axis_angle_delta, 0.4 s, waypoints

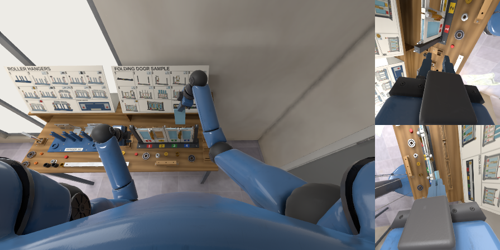R 568 39 376, 6 38 -92, 100 1 6, 3. L 434 324 294, 39 0 -92, -92 -1 -39, 30. Base. Head 0 58. Camera 99 0 957, 53 0 -85, 0 -100 0

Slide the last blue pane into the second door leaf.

right position: -3.3 14.9 4.0; rotation: -0.35 0.93 0.11 3.9; gripper: 0.0
left position: 0.0 0.0 0.0
base: 0.0 0.0 0.0
